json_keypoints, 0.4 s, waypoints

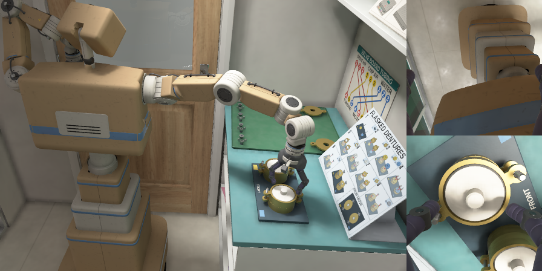R -249 -735 103, 0 0 -100, 50 87 0, 72, tips 0 -46 146, 0 43 147. L 184 128 172, 0 0 -100, 0 -100 0, 126, tips 0 75 146, 0 -74 147. Base. Camera -1127 -482 895, 82 3 -57, 7 -100 4
{"right": {"points": [-248.9, -735.3, 222.7, -272.0, -775.1, 102.6, -226.1, -695.1, 102.7], "thumb": [0.0, -46.0, 146.1], "index": [0.0, 42.9, 146.8]}, "left": {"points": [184.0, 127.9, 291.9, 183.9, 55.2, 171.7, 183.9, 201.3, 172.1], "thumb": [0.0, 74.6, 146.0], "index": [0.0, -74.1, 146.5]}, "base": [0.0, 0.0, 0.000]}

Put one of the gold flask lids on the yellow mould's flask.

{"right": {"points": [-96.6, -762.0, 241.4, -129.4, -814.7, 121.1, -63.9, -707.9, 121.7], "thumb": [0.0, -61.7, 145.3], "index": [0.0, 60.9, 146.9]}, "left": {"points": [184.8, 128.7, 291.7, 184.7, 55.9, 171.5, 184.7, 202.0, 171.8]}, "base": [-0.2, 0.3, 0.000]}
